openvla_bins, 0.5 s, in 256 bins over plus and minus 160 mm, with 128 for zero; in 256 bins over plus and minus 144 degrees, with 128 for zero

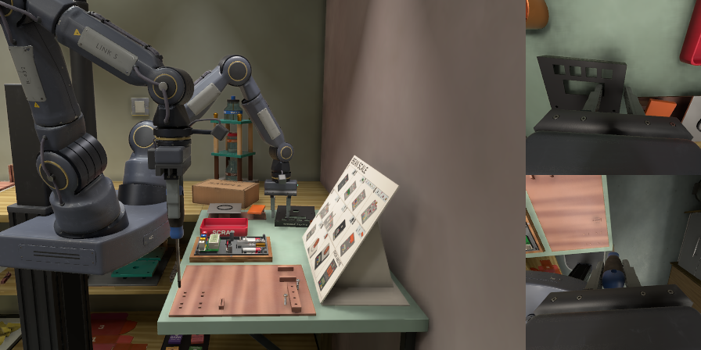R -162 63 792, 0 98 19, 3 19 -98, 33. L 62 138 1479, 0 98 19, -100 -2 8, 40. Base. Camera 443, 1 -98 -19

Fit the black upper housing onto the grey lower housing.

128 128 128 128 128 128 0 128 115 126 128 128 128 43 128 128 128
